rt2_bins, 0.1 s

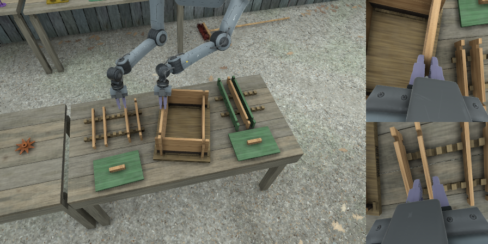R 523 -410 179, 33 10 -94, 31 -95 1, 24. L 538 -156 227, 50 3 -86, 6 -100 0, 14. Base. Camera 1441 53 1390, -57 -6 -82, -11 99 0

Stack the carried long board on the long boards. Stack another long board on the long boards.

0 128 128 128 128 128 128 191 128 128 124 128 128 128 255 128 128 128
